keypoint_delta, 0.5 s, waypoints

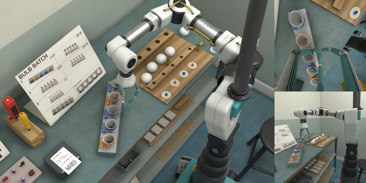R -52 1381 1017, -1 100 0, 71 0 -70, 13, tips 0 -13 200, 11 6 200, -11 7 200. Base. Camera 1488, 0 79 61, 100 0 0

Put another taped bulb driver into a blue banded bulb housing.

R617499673508500509499500491t500500500i500500500m500500500 B500500500
